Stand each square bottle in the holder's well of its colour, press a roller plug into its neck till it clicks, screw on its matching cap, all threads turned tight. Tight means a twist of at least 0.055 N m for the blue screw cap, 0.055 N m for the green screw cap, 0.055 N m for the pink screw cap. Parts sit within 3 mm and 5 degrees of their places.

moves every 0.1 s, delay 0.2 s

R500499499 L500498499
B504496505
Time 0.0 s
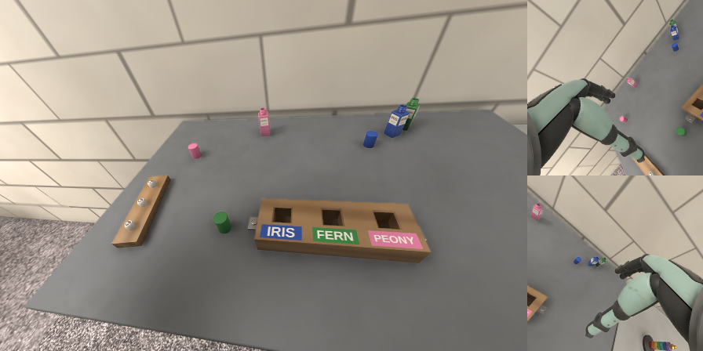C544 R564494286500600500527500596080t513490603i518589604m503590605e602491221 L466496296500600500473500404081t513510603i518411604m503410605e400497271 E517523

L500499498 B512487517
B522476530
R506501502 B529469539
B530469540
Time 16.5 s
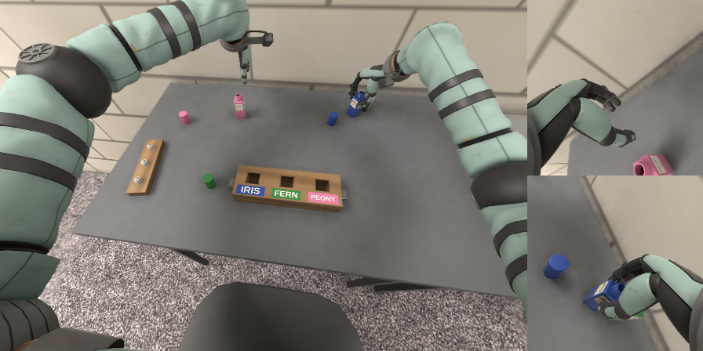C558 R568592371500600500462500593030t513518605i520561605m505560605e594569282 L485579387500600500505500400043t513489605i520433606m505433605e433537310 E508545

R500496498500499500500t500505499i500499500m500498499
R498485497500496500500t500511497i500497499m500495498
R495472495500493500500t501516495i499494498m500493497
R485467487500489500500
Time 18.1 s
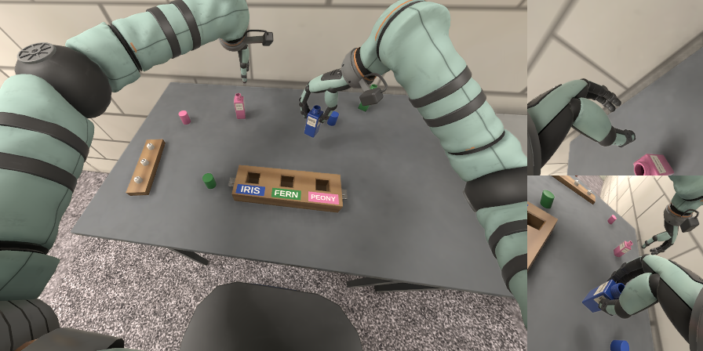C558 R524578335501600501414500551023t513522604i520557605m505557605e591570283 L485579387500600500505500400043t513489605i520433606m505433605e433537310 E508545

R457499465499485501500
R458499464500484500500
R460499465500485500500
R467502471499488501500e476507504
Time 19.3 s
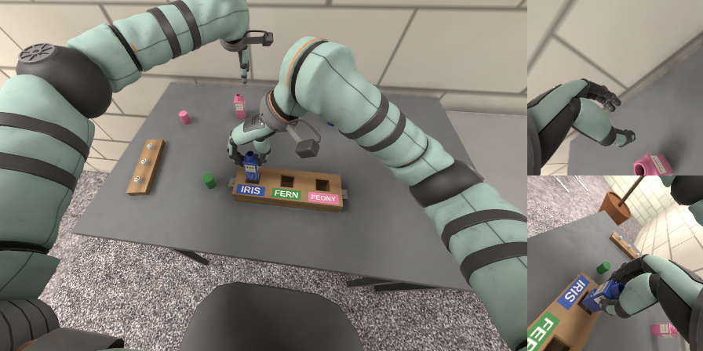C558 R492580308500600500401500514023t513522604i520557605m505557605e574573288 L485579387500600500505500400043t513489605i520433606m505433605e433537310 E508545

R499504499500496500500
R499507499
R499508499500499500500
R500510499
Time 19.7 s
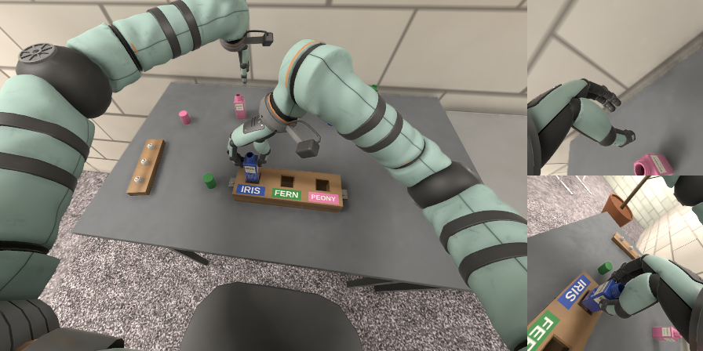C558 R492582308500600500401500511023t513522604i520557605m505557605e574574288 L485579387500600500505500400043t513489605i520433606m505433605e433537310 E508545

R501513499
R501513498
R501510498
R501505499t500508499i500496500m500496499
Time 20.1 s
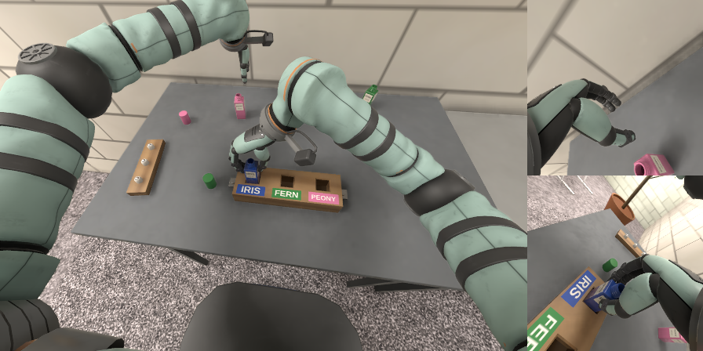C558 R492587309500600499401500510023t513522604i520557605m505557605e574578286 L485579387500600500505500400043t513489605i520433606m505433605e433537310 E508545

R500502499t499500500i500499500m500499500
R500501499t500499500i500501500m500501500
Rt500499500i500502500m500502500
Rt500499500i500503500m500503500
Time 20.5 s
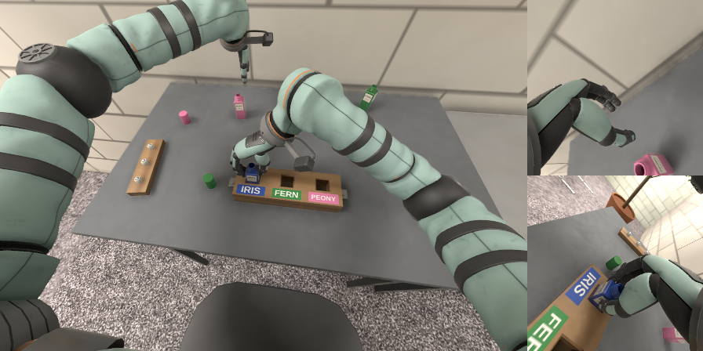C558 R492590308500600500401500510025t513520605i520558605m506557605e574581285 L485579387500600500505500400043t513489605i520433606m505433605e433537310 E508545

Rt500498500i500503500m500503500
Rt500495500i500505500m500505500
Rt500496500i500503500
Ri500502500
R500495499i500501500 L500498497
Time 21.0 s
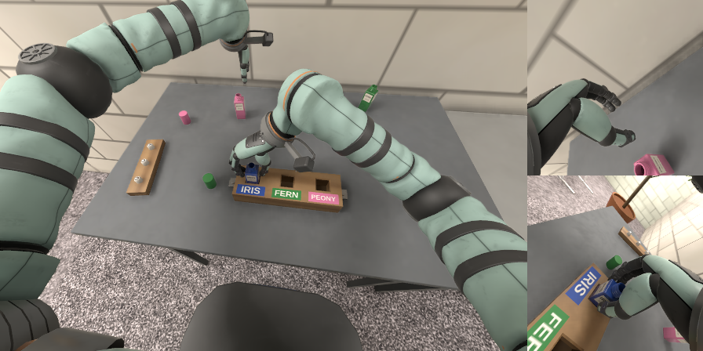C558 R492590309500600500401500510033t513517605i520562605m506562605e574581285 L485580387500600500505500400043t513489605i520433606m505433605e433537310 E508545

R500483499e498493504 L497496490
R503471501500501500500t500498500i500502500m500502500 L495495482500501500500
R513468509500508500500t500496500i500503500m500503500 L493496475
R524470518500516500500i500503500 L491499471500502500500
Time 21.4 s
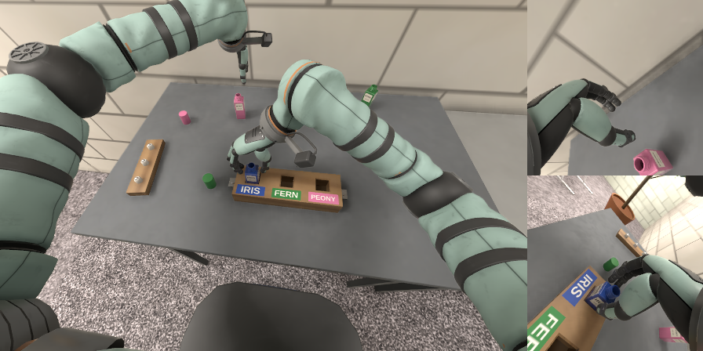C558 R492584309500600500401500511036t513515605i520564605m506564605e574576287 L484579384500600500505500400043t513489605i520433606m505433605e429536309 E508545

R534481526500523500500 L493503474
R541493531500529500500t500499500e527496492 L495505480
R544499533500531500500e526501490 L498503489
R543501534501531500500
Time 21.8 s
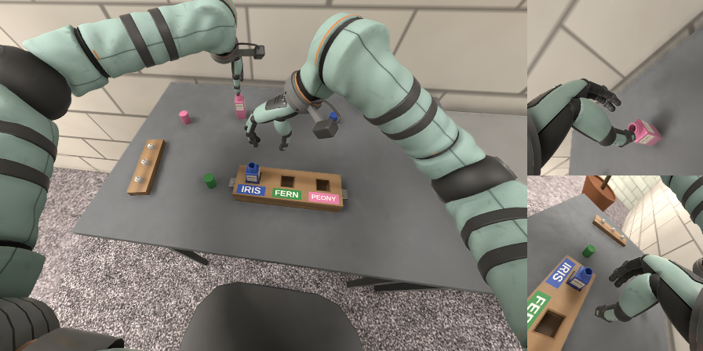C558 R504576318500600499407500537042t512512605i520567605m506567605e582570288 L481580374500600501503501400043t513489605i520433606m505433605e421536307 E508545

R543501534501532499500
R543500533500532499500
R542500533500532500500
R542500533501532500500e508496497
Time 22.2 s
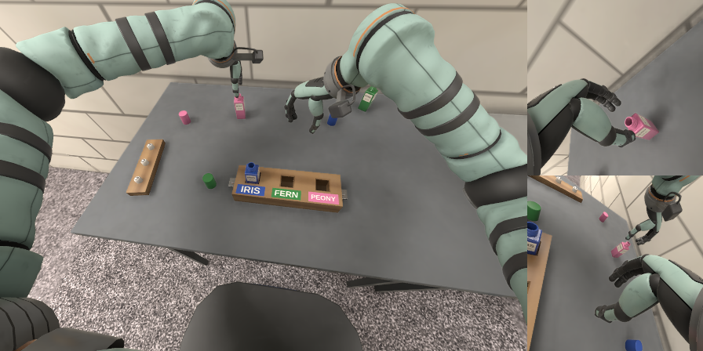C558 R523577333500600499435500576043t512511605i520567605m506567605e592568283 L480580373500600500503500400043t513489605i520433606m505433605e418536306 E508545

R542500533501531499500e504496499
R543501534500531499500e501494501
R542501533500532499500
R542500533501532499500
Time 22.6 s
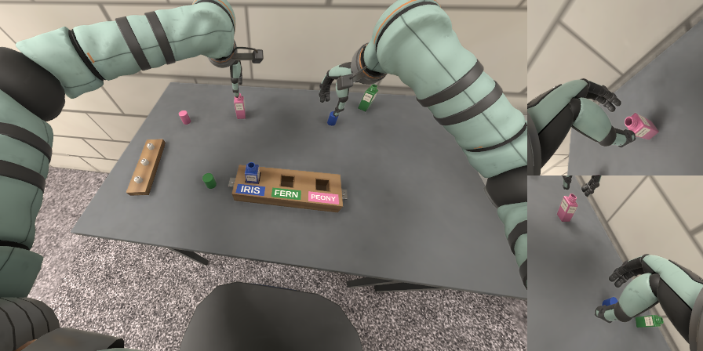C558 R541577349499600499477500597043t512511605i520567605m506567605e597565282 L480580373500600500503500400043t513489605i520433606m505433605e418536306 E508545

R542500533501532499500
R542501533501532499500
R541501533501531499500
R540501532500530499500
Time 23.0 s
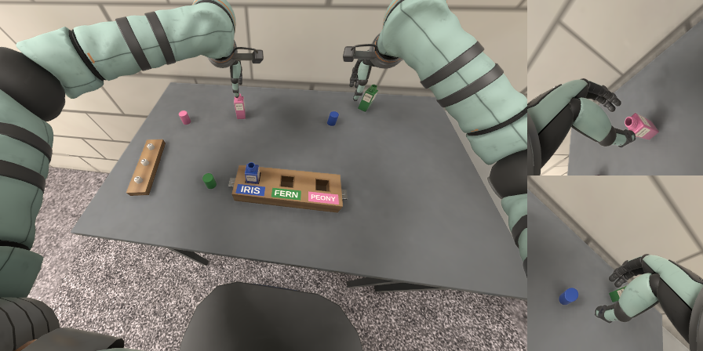C558 R562578366499600499531501595043t512511605i520567605m506567605e594559285 L480580373500600500503500400043t513489605i520433606m505433605e418536306 E508545

R533504527500526499500
R525507519501520498500
R513505509501512498500
R504501501
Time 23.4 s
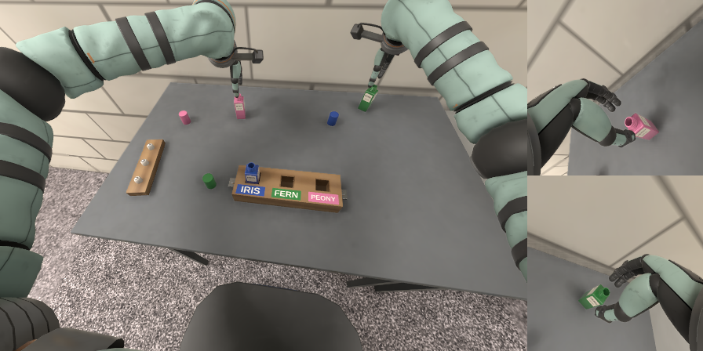C558 R576579377499600499563502578043t512511605i520567605m506567605e587554289 L480580373500600500503500400043t513489605i520433606m505433605e418536306 E508545

L500498498
hold
R499499498
hold
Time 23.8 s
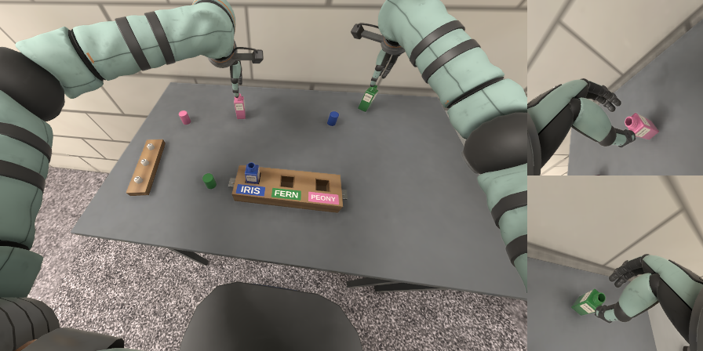C558 R579580379500600500568500574043t512511605i520567605m506567605e583552291 L480580372500600500503500400043t513489605i520433606m505433605e418536306 E508545

R499499498 L500499499
L500499499
hold
hold
L500510499500501500500
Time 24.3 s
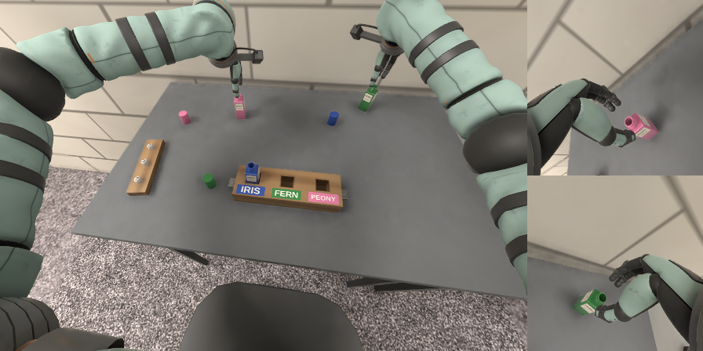C558 R578581379500600500568500574043t512511605i520567605m506567605e583553291 L480581373500600500503500400043t513489605i520433606m505433605e418536306 E508545

L500522499t500497500i500503500m500503500
R499499498 L500524499i500502500m500502500
L500520499t500492499i500504499m500504499e503509502
L500511498t500496500i500504500m500504500
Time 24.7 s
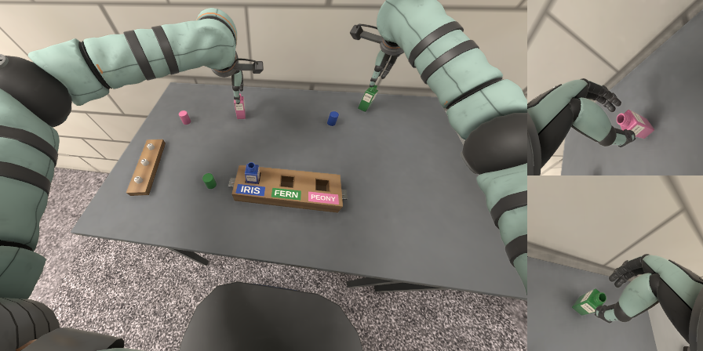C558 R578581379500600500568500574043t512511605i520567605m506567605e583553291 L480587373500600500502500400041t513488605i520434606m505434605e418538306 E508545

L500504498t500496500i500505500m500505500
Lt500497500i500504500m500504500
Lt500496500i500505500m500505500
Lt500496500i500505500m500505500
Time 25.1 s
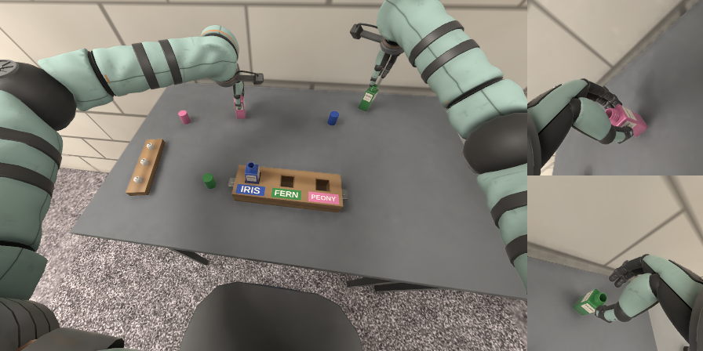C558 R578580379500600500568500574043t512511605i520567605m506567605e583553290 L480592372500600500502500400031t513483604i520438605m505438605e418540306 E508545

L500499499t500499500i500502500m500501500
L500497499500501500500t500495499i500502499m500502499
L501485497500507500500t501488497i500504499m500504498
L504474493500514500500t501484495i499506498m500506497
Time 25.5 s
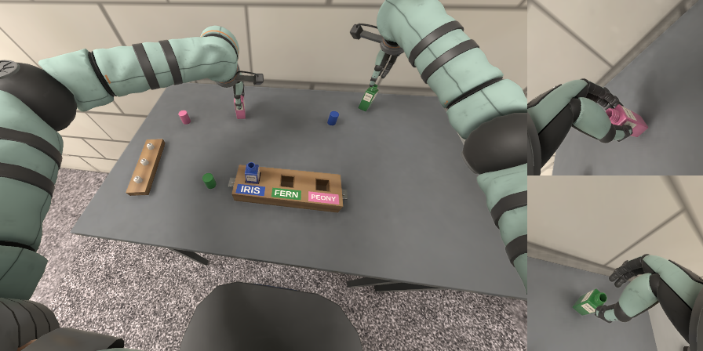C558 R578581379500600500568500574043t512511605i520567605m506567605e583553291 L480592372500600500502500400026t513481605i520442605m505442605e418540306 E508545

L512472481500520500500t501485496m500506498
L521475470500525500500i499508498m500508498
L528484462500528500500
L531492458500528500500
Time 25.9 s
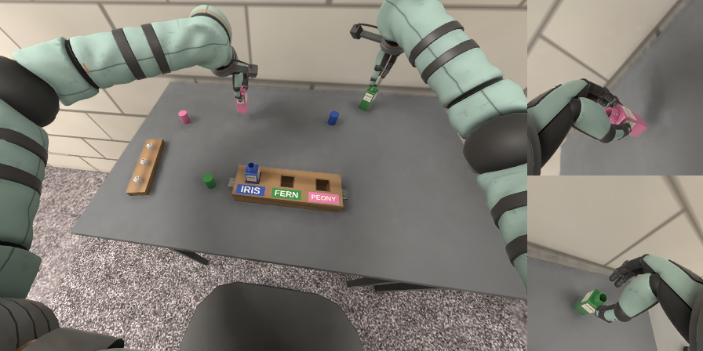C558 R578581379500600500568500574043t512511605i520567605m506567605e583553290 L484583367500600500478500402023t513478604i519442605m506442605e415537305 E508545

L532496457499527500500t501486496
L532496456499528500500
L532496456500528500500
L532496456499528500500
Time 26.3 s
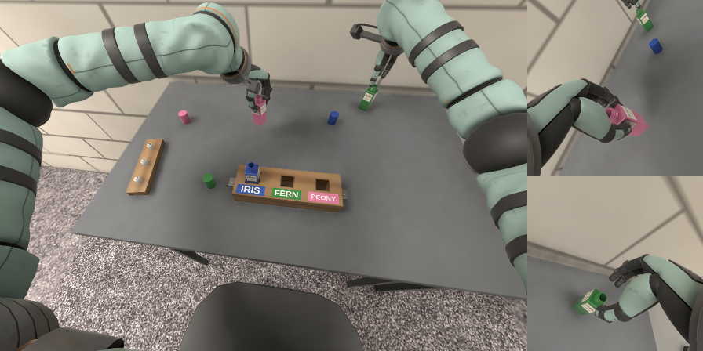C558 R578581379500600500568500574043t512511605i520567605m506567605e583553291 L497579350499600501440500420023t513478604i520442605m506442605e413537304 E508545

L532497456499528500500
L532497456499528500500
L532497456499528500500
L532498456499528500500
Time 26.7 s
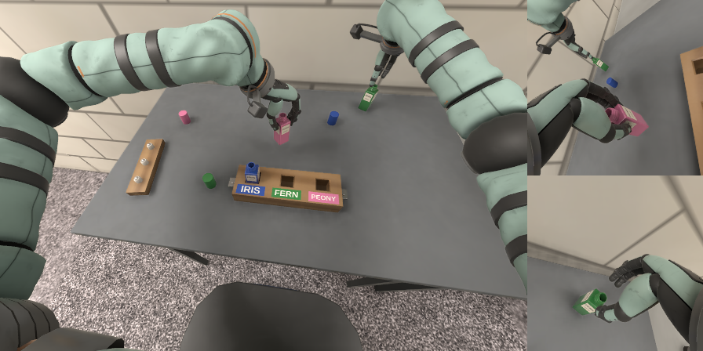C558 R578581379500600500568500574043t512511605i520567605m506567605e583553291 L511578331499600501412500452023t513478604i520442605m506442605e417539306 E508545

L532499456499528499500
L531500458499527499500
L525503464500523500500
L519506473500517500500
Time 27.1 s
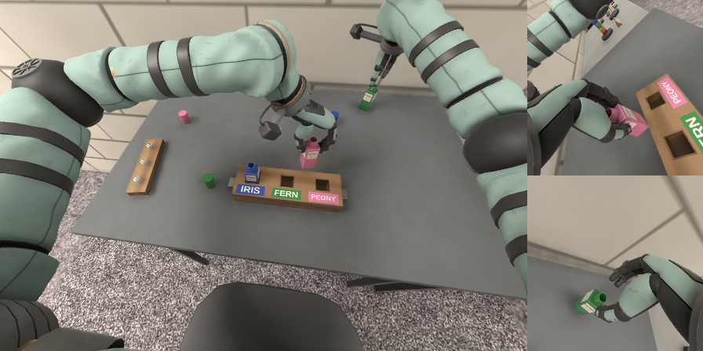C558 R578581379500600500568500574043t512511605i520567605m506567605e583553291 L527578310500600500400500497023t513478604i520442605m506442605e431542310 E508545

L510504485499509500500
hold
hold
L498499499500500499500
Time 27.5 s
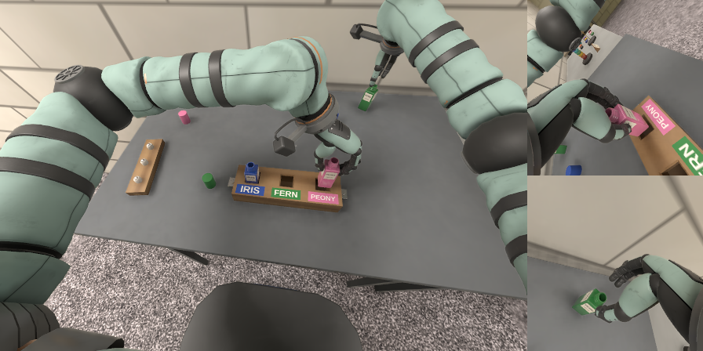C558 R578581379500600500568500574043t512511605i520567605m506567605e583553291 L532580303499600500401499514023t513478604i520442605m506442605e437545310 E508545

L499499499
hold
hold
L499501499
L499504500
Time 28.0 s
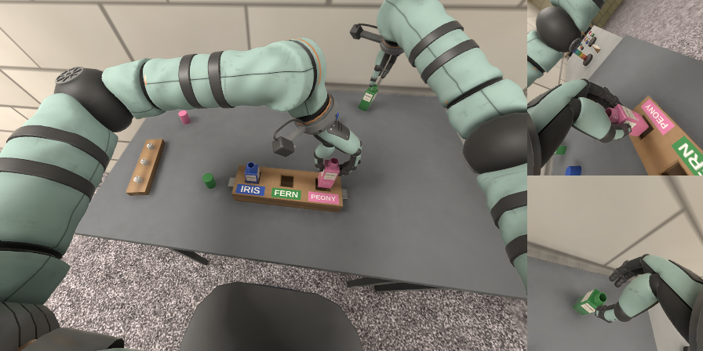C558 R578581379500600500568500574043t512511605i520567605m506567605e583553291 L532580303500600500401500514023t513478604i520442605m506442605e437545310 E508545

L499507500
R500500498 L500509499
R501510497 L500512498
R501520497t500503500i500497500m500497500 L499514498
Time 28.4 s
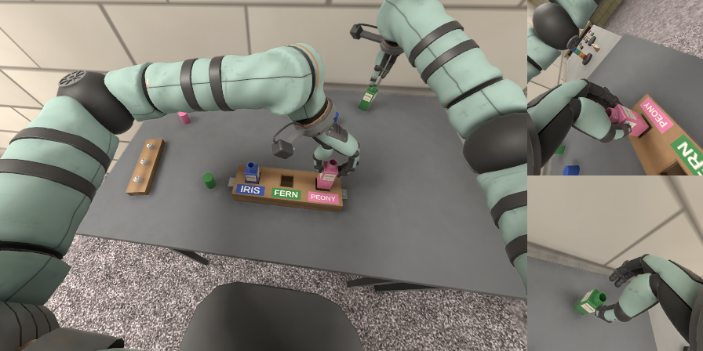C558 R578581379500600500568500574043t512511605i520567605m506567605e583553291 L532583303500600500401500514023t513478604i520442605m506442605e437547310 E508545

R500522497t500505500i500498500m500498500 L499512498
R499519498t500502500m500498500 L499507499t501489498i499506499m499506498
R500512498t500505500i500495500m500495500 L499503499t500496499i500502499m500502499
R500505498t500505500m500495500 L499501498t500501500i500499500m500499500
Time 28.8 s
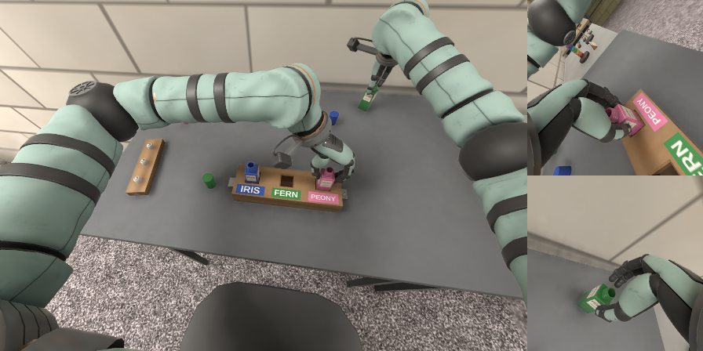C558 R579589379500600500568500574038t513514605i520565605m506565605e584558289 L532589303500600500401500514023t513478604i520442605m506442605e436551310 E508545

Ri500495500m500495500 Lt500501500i500498500m500498500
Rt500504500i500495500m500495500 Lt500501500i500498500m500498500
R499498498t500504500i500496500m500496500 L500499500t500502500i500497500m500497500
Rt500505499i500498500m500497499 Lt500504500i500496500m500496500
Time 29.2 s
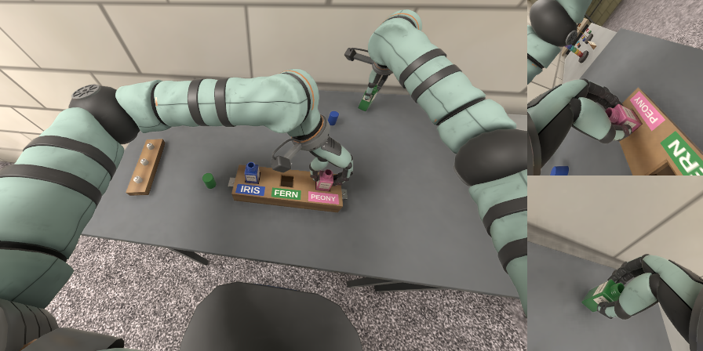C558 R579592379500600500568500574029t513519605i520560605m506560605e584559289 L532590303500600500401500514027t513480604i520441605m506441605e436552310 E508545

Rt501511497i499496499m500495498 Li500497500
Rt501517495i499494498m499493497 Lt500504500m500497500
Ri499493498 Li500499500
R500497498i499492498m499492497
